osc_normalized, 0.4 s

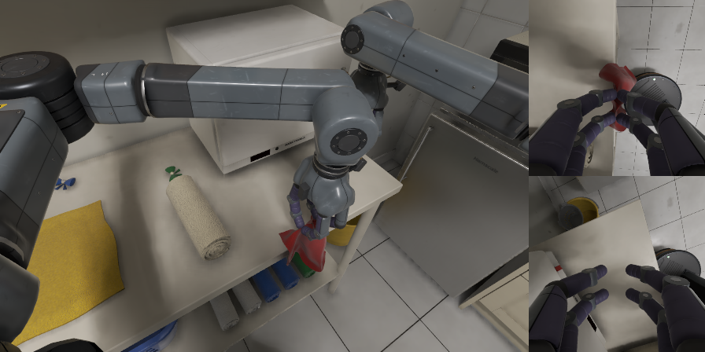R 729 -64 155, 0 0 -100, -91 -42 0, 29, tips 22 -24 176, 22 24 176, -22 24 176, -22 -24 176. L 467 1 111, 4 5 -100, -71 -71 -6, 0, tips 21 8 175, 22 -9 175, -22 -10 177, -22 8 175. Head 14 47. Camera 127 20 604, 66 17 -73, 25 -97 0

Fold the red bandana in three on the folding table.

[0.000, 0.000, 0.000, 0.000, 0.000, 0.000, 0.61, 0.000, 0.000, 0.000, 0.000, 0.000, 0.000, 0.000, 0.000, 0.000, 0.000, 0.000, 0.000, 0.221, 0.219, -0.036, 0.110, -0.106, 0.000, 1.00, 0.000, 0.000, 0.000, 0.000, 0.000, 0.000, 0.000, 0.000, 0.000, 0.000, 0.000, 0.000, 0.000, 0.000]
